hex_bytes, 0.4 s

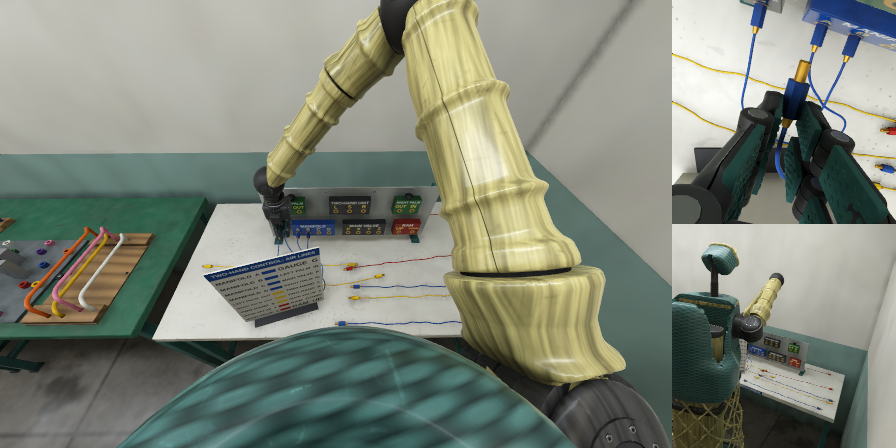R -189 629 523, 0 100 7, 100 0 1, 14. Base. Head -16 49. Camera 875, 0 75 66, 100 0 0

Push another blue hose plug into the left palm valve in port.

9197C07F37FE7B782EFFF800800800800800
